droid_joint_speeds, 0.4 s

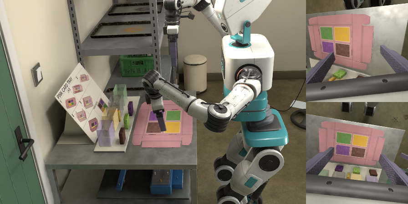R joints 142 3 -103 73 -38 98 -113, 372 27 363, 0 0 -100, 0 100 0, 128. L joints 86 64 -70 100 115 -93 49, 431 241 178, -6 -45 -89, -16 88 -44, 128. Torso joints 320. Base. Camera 279 1680 1003, 11 -88 -46, -99 -9 -7

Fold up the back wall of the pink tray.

[0.01, 0.00, -0.01, 0.01, 0.01, -0.01, 0.00, 0.00, 0.59, -0.42, -0.67, -0.01, -0.12, 0.02, 0.11, 0.00, 0.001, 0.000, 0.000, 0.000]
